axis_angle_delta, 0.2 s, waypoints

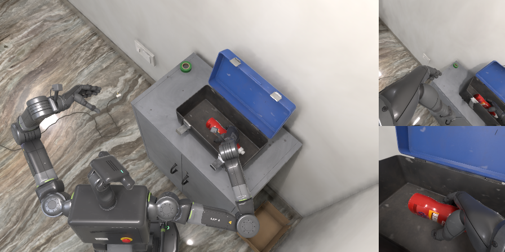R 426 -461 34, 30 37 -88, 73 -68 -4, 69, tips 15 5 124, 21 89 126, 4 88 125, -12 89 122, -27 89 109. L 435 53 341, 0 -83 -55, -96 -16 25, 96, tips 15 11 123, 21 -104 125, 4 -105 125, -13 -106 122, -28 -103 103. Camera -178 -299 1465, 41 -1 -91, 1 -100 1

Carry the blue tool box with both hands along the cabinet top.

right position: -0.4 -0.3 3.2; rotation: 0.57 -0.42 -0.71 0.7; gripper: 6.9; thumb: 0.0 0.0 0.0; index: 0.0 0.0 0.0; middle: 0.0 0.1 0.0; ring: 0.0 0.0 0.0; little: 0.0 0.2 -0.1
left position: 0.8 -2.2 -1.1; rotation: 0.60 0.04 0.80 1.3; gripper: 7.9; thumb: 0.0 -1.1 0.1; index: 0.0 1.2 0.1; middle: 0.0 1.2 0.0; ring: 0.0 1.2 0.0; little: 0.0 0.8 0.4
